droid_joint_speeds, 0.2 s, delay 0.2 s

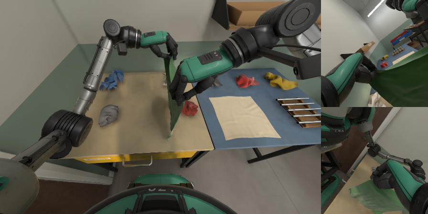R joints 65 58 -43 130 114 -72 -28, 321 -61 1076, -3 21 -98, -9 97 21, 0, tips 13 54 119, 21 54 125, 3 56 126, -13 48 122, -28 50 110. L joints 55 13 -24 86 86 -72 -43, 550 -45 1073, 9 -59 -81, -14 79 -59, 0, tips 11 -48 121, 17 -58 126, 4 -57 126, -12 -49 122, -28 -51 109. Torso joints 254. Base. Head 0 46. Camera 128 0 1300, 61 0 -79, 0 -100 0

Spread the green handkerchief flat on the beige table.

[0.00, 0.00, 0.00, 0.00, 0.00, 0.00, 0.00, 1.00, 0.000, 0.000, 0.000, 0.000, 0.000, 0.000, 0.000, 0.000, 0.000, 0.000, 0.000, 0.000, 0.000, 0.000, 0.000, 0.00, 0.00, 0.00, 0.00, 0.00, 0.00, 0.00, 1.00, 0.000, 0.000, 0.000, 0.000, 0.000, 0.000, 0.000, 0.000, 0.000, 0.000, 0.000, 0.000, 0.000, 0.000, 0.000, 0.000, 0.000, 0.000, 0.00, 0.00, 0.00]
